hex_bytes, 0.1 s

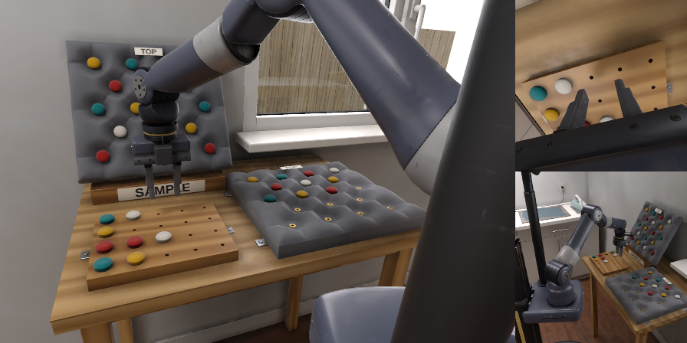R -188 302 619, 0 100 0, 93 0 37, 41. Base. Camera 359, 2 37 93, 100 -5 0

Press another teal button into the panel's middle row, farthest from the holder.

80C6D78188008008009F6800800800
